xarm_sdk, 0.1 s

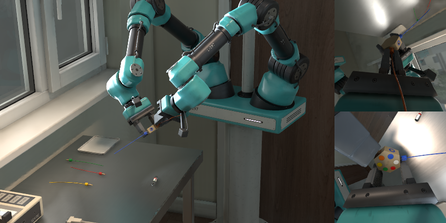R 687 -10 898, -2 64 -77, 87 -37 -33, 44. L 689 33 943, 1 -76 -65, 78 -40 48, 8. Camera 2128 1089 1611, -77 -55 -34, -57 82 -2
right.set_servo_cartesian([686.5, -9.7, 897.5, -156.7, -33.2, 53.8])
right.set_gripper_position(402)
left.set_servo_cartesian([689.2, 32.8, 943.0, 143.5, 35.9, 39.0])
left.set_gripper_position(73)

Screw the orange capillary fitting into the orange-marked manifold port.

right.set_servo_cartesian([686.3, -9.4, 897.9, -156.7, -33.2, 53.9])
right.set_gripper_position(312)
left.set_servo_cartesian([686.1, 34.9, 940.0, 135.5, 23.4, 23.0])
left.set_gripper_position(2)
